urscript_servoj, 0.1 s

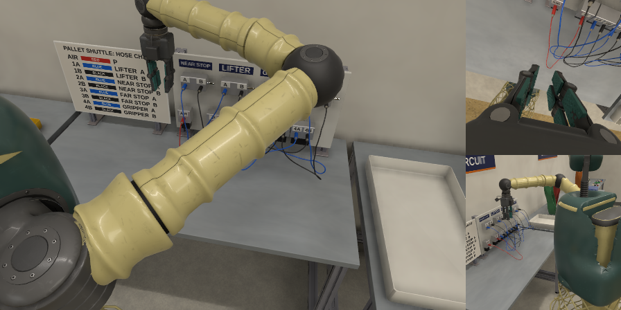R joints 106 17 91 104 -75 -92 62, 618 138 1169, 1 1 -100, 43 -90 0, 28. Torso joints 688. Base. Camera 3 -553 1665, 63 43 -65, 59 -81 3
servoj([1.8427, 0.3002, 1.5938, 1.8194, -1.3067, -1.5975, 1.0796])
rq_move(192)
set_torso([0.688])
set_base([0.000, 0.000, 0.0000])

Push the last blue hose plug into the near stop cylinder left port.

servoj([1.8457, 0.3009, 1.5945, 1.8195, -1.2953, -1.6025, 1.0796])
set_base([0.000, 0.000, -0.0003])
